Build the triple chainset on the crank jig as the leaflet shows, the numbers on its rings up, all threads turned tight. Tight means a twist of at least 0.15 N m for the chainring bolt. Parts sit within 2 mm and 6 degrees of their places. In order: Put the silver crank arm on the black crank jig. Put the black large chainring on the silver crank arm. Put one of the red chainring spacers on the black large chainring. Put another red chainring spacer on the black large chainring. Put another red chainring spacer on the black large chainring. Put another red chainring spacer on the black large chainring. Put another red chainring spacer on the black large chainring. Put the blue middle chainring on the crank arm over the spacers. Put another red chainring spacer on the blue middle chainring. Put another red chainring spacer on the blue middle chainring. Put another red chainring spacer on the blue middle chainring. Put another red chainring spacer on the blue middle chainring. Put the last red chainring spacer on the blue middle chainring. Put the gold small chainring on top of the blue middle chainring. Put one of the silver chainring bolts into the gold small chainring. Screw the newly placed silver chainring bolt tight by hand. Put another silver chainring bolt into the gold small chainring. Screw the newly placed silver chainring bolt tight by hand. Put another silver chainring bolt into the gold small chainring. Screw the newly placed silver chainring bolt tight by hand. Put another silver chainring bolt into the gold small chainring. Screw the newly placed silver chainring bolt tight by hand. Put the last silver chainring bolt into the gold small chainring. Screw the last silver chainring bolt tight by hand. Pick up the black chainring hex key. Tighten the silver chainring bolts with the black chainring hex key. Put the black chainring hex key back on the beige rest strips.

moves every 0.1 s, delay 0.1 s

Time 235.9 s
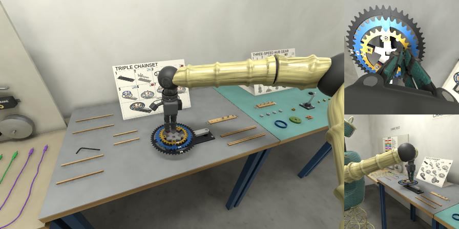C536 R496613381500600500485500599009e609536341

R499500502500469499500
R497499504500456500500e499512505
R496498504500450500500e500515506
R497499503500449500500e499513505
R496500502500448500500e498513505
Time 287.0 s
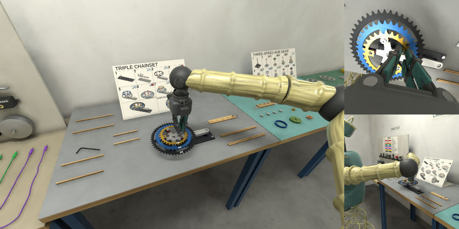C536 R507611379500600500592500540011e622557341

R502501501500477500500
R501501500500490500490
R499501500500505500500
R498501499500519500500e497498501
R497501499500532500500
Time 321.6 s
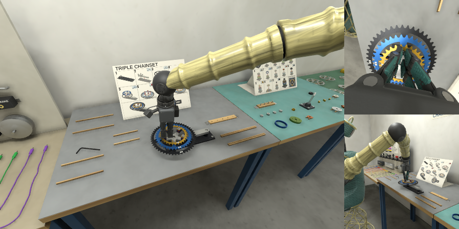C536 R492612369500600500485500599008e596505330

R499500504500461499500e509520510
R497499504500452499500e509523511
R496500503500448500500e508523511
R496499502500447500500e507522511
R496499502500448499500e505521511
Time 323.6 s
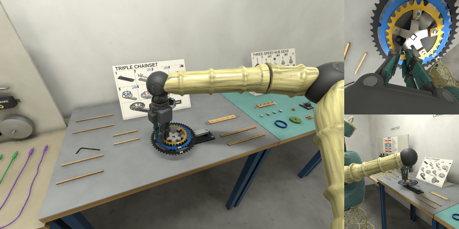C536 R488612367500600500573500431014e606543345

R504500499499449500500e505512501
R504500499499449500500e505513501
R504500500500450500500e504512501
R504501500500450500496e503511501
R504501500500455499500e504511501
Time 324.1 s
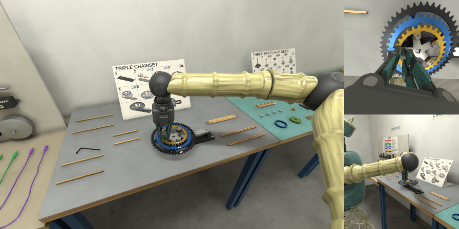C536 R490612366500600500598500520014e609550346

R503500501500464500500e504508500
R502502501500477500500
R501502501500491500490
R499502500500506499500
R498502499500520500500e496498501
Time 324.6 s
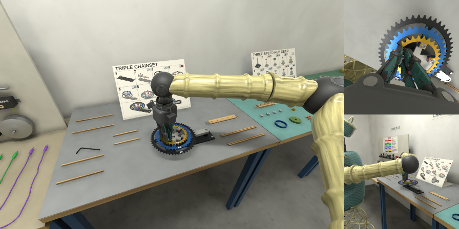C536 R492612367500600500579500561008e611554346

R497502499500533500500
R496502499500544500500e497493500
R495502499500550500500e495491500
R495502500500551500500e495490500
R495502501500551500500e495489500
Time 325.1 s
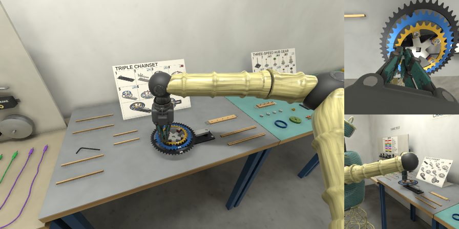C536 R490612366500600500600500503008e609550346

R495502502500553500500e495487499
R496502503500553500500e495488499
R497502504501553500500e496488498
R497502504501554500500e496487498
R498502505501555500500e496485497
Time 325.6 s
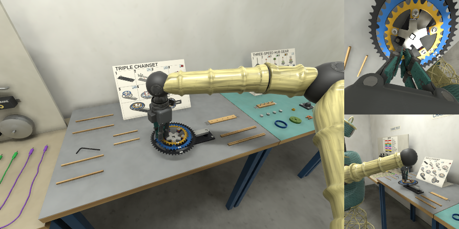C536 R488612367500600500551500414008e606543346

R499502505501554500500e496486497
R500502505501554500500e496487497
R501502505500554501500e498486496
R502502505500554501500e498484495
R503502504501554500500e498484494
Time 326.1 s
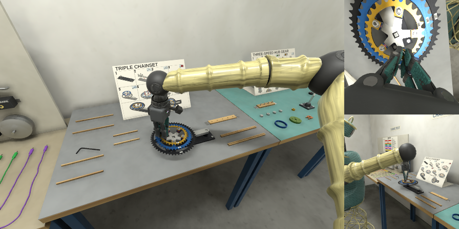C536 R487613370500600499456499410008e604536344

R504502504501554499500e497484494
R504502503500553500500e497483494
R505502502500554500500e498482493
R505502501501554500500e497482492
R505502500501553500500e496482492
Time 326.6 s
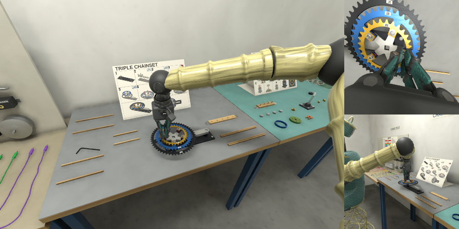C536 R489613371500600499402499478008e603527340

R505502499501554500500e496480491
R505502498500554500500e494478491
R504502498500553500500e492479491
R503502497500554500500e491477490
R503502496500551499500e490477490
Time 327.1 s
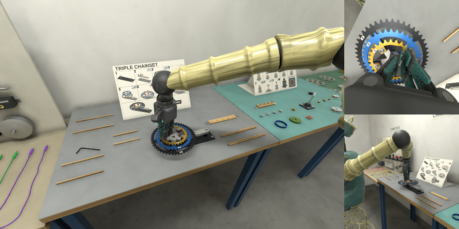C536 R492613371499600500435500576008e601516336

R502501497500541499500e490481491
R501501498500530500500
R500501499500516500500
hold
hold
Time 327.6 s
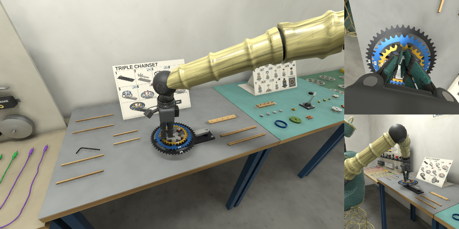C536 R492612369500600500485500599008e597507331

R500501501500490499510e503506504
R499501502500477499506
R499501504500464500500e507518509
R498499504500454500500e510522510
R497499504500449500500e509522510
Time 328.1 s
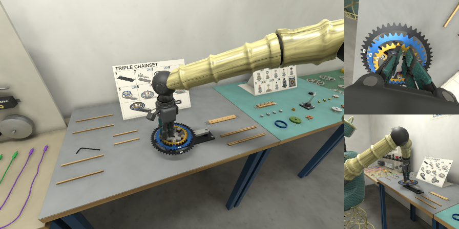C536 R492613370500600500447500585014e599512333

R496499503500448500500e506522510
R495500502500448500500e504521510
R495500501500448499500e503520510
R495500500500448499500e502519509
R495500500499449500500e502518508
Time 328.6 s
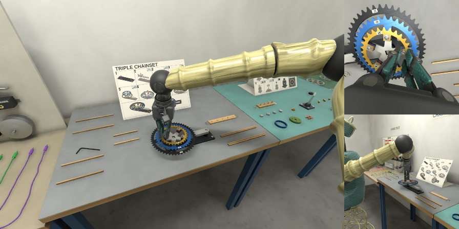C536 R490612371500600500400500503014e602524339

R495500499499448500500e502517507
R495500498500448500500e502517507
R496501496500448500500e502517506
R497500496500448500500e502515505
R498501495500448499500e502515505
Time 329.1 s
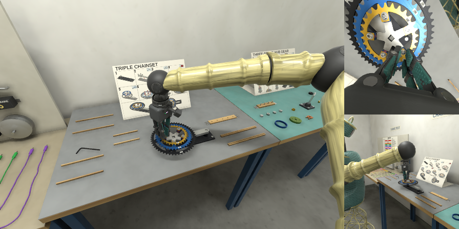C536 R488612371500600500434500425014e604533343

R498500496500450500496e502515505
R498501496500459500500e502513504
R499501497500470500500e502508502
R500502498500484500500
R500502500500497500490
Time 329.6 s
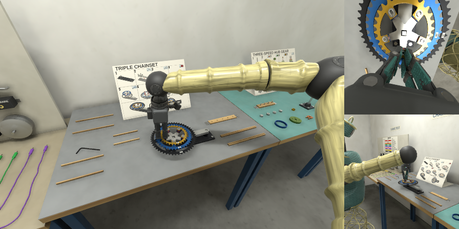C536 R487612368500600500513500401010e605540345

R500502501500511500500
R500502502500523500500e498496499
R501502504500538500500
R501502505500549500500e497488497
R502502505500554500500e498486496
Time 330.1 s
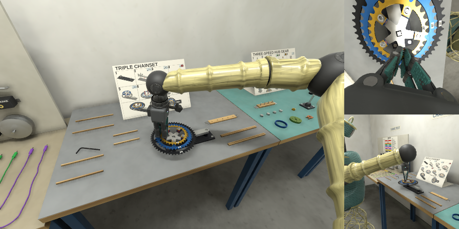C536 R487612369500600500473500404008e604537344

R503502504500555500500e498485495
R504502503501556500500e498484494
R505502503501555500500e498483493
R505502502500555500500e498482493
R505502501500555500500e496482493
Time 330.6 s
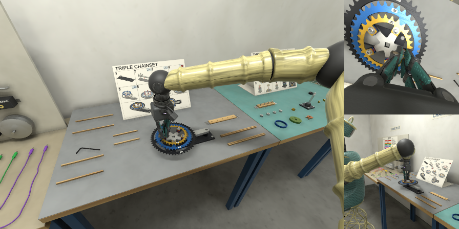C536 R489612371500600500404500472008e603529341

R505502499500555500500e498480491
R505502498501554500500e496480491
R505501498500555500500e495478490
R504501497500553500500e493479491
R503501497500544499500e493482492
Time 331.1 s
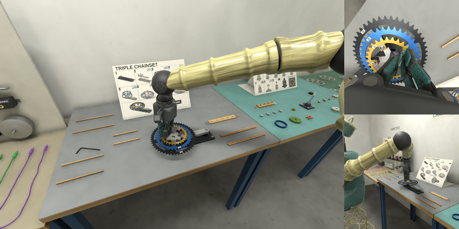C536 R492613371499600500425500566008e602519337

R501501498500532499500
R500502499500517500500
R500501500500506500500
hold
hold
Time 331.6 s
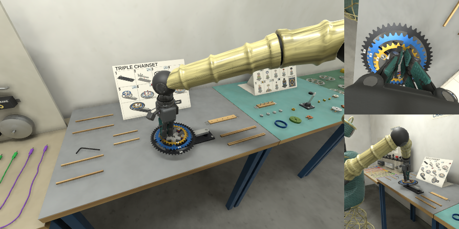C536 R492613370500600500456500590008e599512334

R500500500500500500510
R500498500500500500508
R500498500
hold
hold
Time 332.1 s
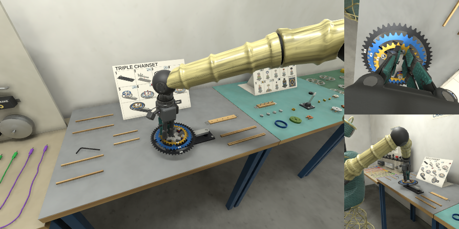C536 R492612370500600500456500590016e599512333

hold
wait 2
R500495500500500500503
R500491500500500500504e502498498
R499489500e502498498
R499491500e501498498
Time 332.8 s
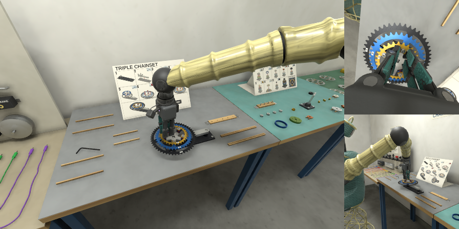C536 R492610370500600500456500590020e600511333

hold
hold
hold
Re503506503
Re509518508
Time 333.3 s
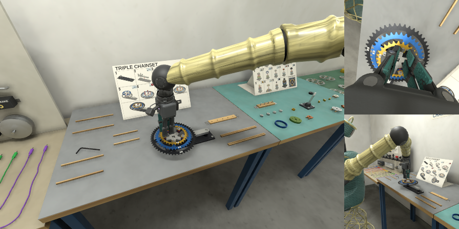C536 R492608370500600500456500590020e600511332

Re512527511
Re512530512
Re511531512
R499500499e510531511
Re509532511
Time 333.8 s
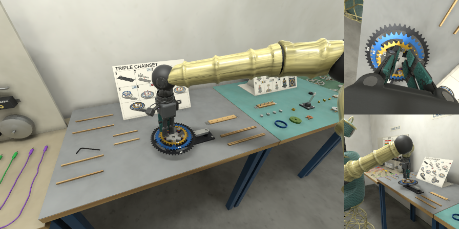C536 R492608370500600500456500590020e606524338

Re508532510
Re506532510
Re505534510
Re504532509
Re503532508
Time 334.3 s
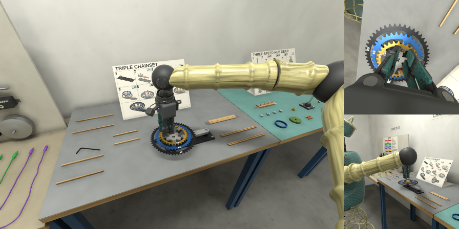C536 R492608370500600500456500590020e610542343

Re501533508
R499501499e499534508
Re500529506
R500501500
hold
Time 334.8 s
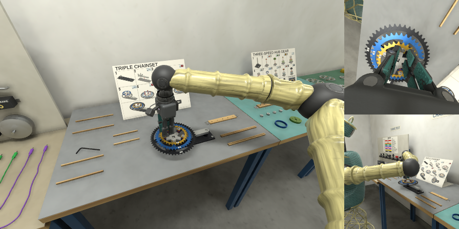C536 R492608370500600500456500590020e610559347

hold
R496500500500494500500e496502502
R492500500500486500500e493504504
R486500499500477499500e487505507
R481499499500469499500e481503509
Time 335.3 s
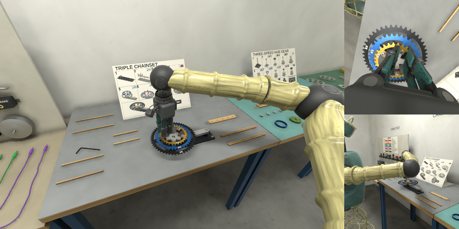C536 R490608370500600500443500582020e609561348

R478500499500463500500e480504509
R476500498500458500500e479504509
R475501498500456500500e477505509
R474500499500455500503e476505509
R474500499500456500500e475507509
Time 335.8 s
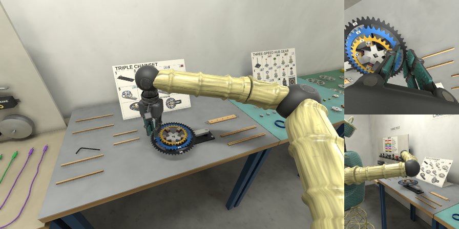C536 R478608369500600500402500522020e598562353

R475500498500456500500e476506508
R475500498500456500500e477505507
R475500499500455500500e474506507
R475500499500456500500e477497505
R475500498500456500500e476484503
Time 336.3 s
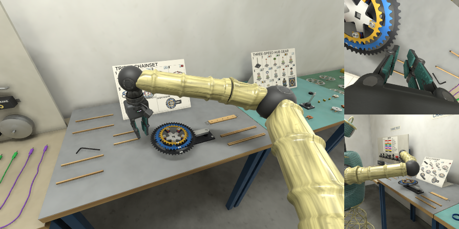C536 R464608368500600500419500442023e584566357

R475499498500456500500e476488503
R475499499500455500500e475499504
R475501499500455500500e475504504
R476500499500456500500e475505504
R475499498500456500500e476504503
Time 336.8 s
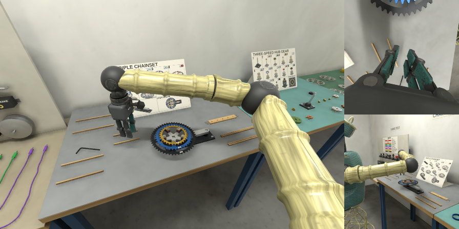C536 R450608368500600500489500401023e571563359

R475500498500456500500e476503502
R475501499500455500500e475505502
R475500499500456500503e474506502
R475500498500456500500e475504501
R475501498500455500500e475503500
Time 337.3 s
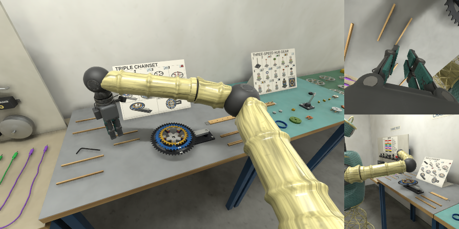C536 R437608367500600500566500425026e557566361

R475500499500456500500e477500499
R475499498500456500500e478484497
R475499498500456500500e476484497
R476499499500456500500e476496498
R475501499500456500500e476504498
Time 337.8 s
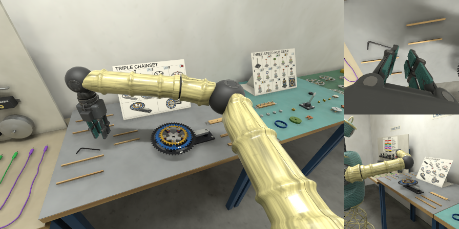C536 R423608366501600500600499499026e544562360

R475501499500456500500e475503497
R475500498500456500500e475502496
R475499498500455500500e475503496
R476500499500456500500e476504496
R477504499500458500500e477505496
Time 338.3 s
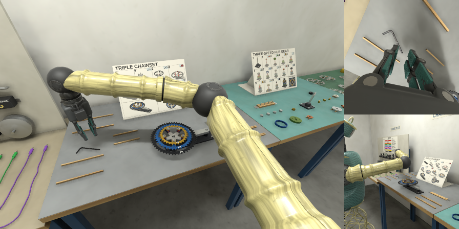C536 R409608365501600500568500574026e530564358

R482517499500468500500e483510497
R489529500500479500500e490515499
R496533500500490500500e497520501
R499531500e501517501
R500524499e502512502
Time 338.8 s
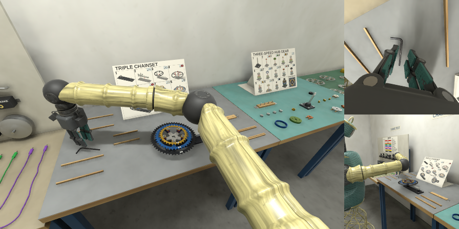C536 R403618365501600500531500595026e522570357

R501514500e502507501
R500506500e501503501
hold
hold
hold
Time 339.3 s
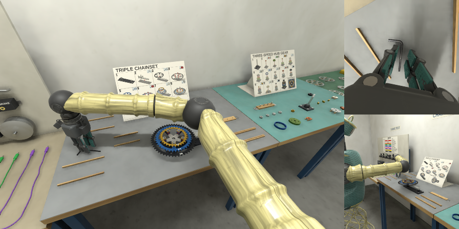C536 R402628365500600500531500595026e523576357

hold
hold
hold
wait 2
R501504499500500500495e501506500
R502508498
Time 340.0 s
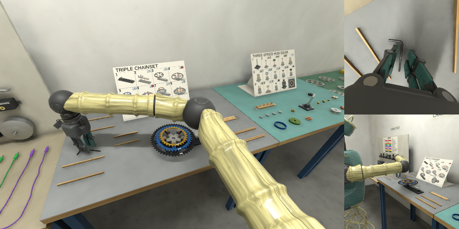C536 R402628365500600500531500595026e523576357

R501508499
R500505500
R500506499
R500505500
hold
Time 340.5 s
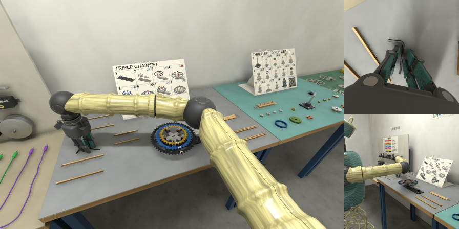C536 R403629365500600500531500595021e523576357

R500505501500500500492
hold
hold
hold
R501504502501500499493
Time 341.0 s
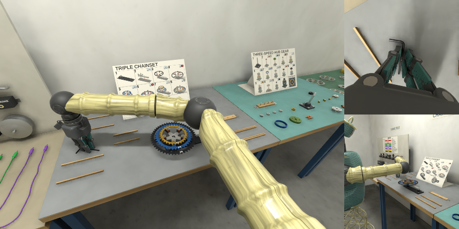C536 R403629364499600500531501595014e523576358

hold
hold
hold
R500504501500500499497
hold
hold
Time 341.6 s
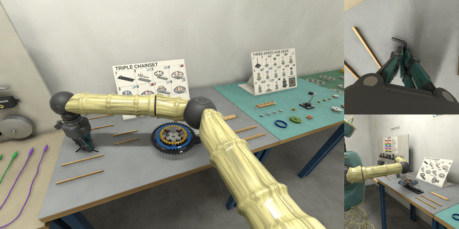C536 R403629364500600500530500595006e523576357

R501494502e501500500
R501482502500501500500e500493500
R504467501500504500500e502482500
R509458500500508500500e507476500
R519459502500517500500e516477502
